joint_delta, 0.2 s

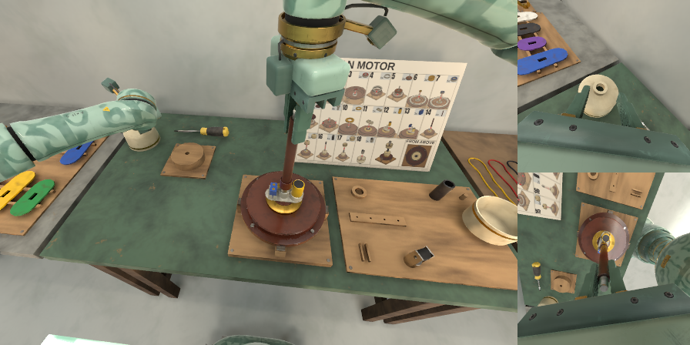R joints 113 15 -80 97 -122 128 102, 435 -23 280, 1 -1 -100, -90 -44 0, 18. L joints 81 49 -84 83 51 -90 -62, 664 435 99, 58 56 -59, 70 -72 0, 49. Torso joints 289. Base. Head 6 50. Camera 162 8 495, 64 6 -77, 10 -100 0

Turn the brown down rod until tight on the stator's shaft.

R474496529497457539767482 B500500500 E500500
